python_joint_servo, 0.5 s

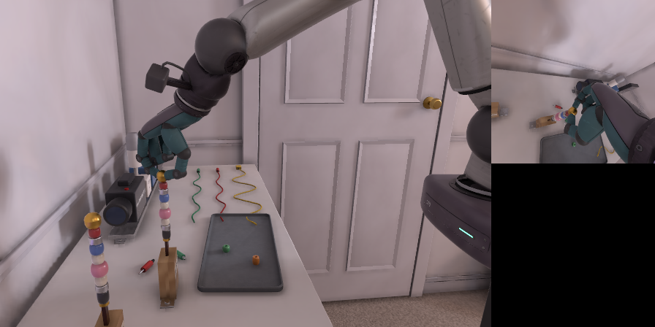R joints 0 32 14 87 -48 42 72, 646 44 216, -1 1 -100, 87 -50 -1, 6, tips 19 32 106, 18 60 108, 6 45 63, -10 43 56, -22 42 51. Torso joints 627. Base. Camera 506 572 401, 1 -96 -28, -100 -1 0
arm.servo_j([0.006, 0.554, 0.252, 1.526, -0.839, 0.730, 1.251])
arm.gripper.move(0.006)
arm.move_thumb(0.019, 0.032, 0.106)
arm.move_index(0.018, 0.060, 0.108)
arm.move_middle(0.006, 0.045, 0.063)
arm.move_ring(-0.010, 0.043, 0.056)
arm.move_little(-0.022, 0.042, 0.051)
torso.move(0.627)
base.move(0.000, 0.000, 0.000)

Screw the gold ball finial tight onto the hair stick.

arm.servo_j([-0.254, 0.874, 0.027, 0.962, -0.604, 1.599, 2.074])
arm.gripper.move(0.000)
arm.move_thumb(0.019, 0.035, 0.104)
arm.move_index(0.019, 0.054, 0.106)
arm.move_little(-0.021, 0.042, 0.051)
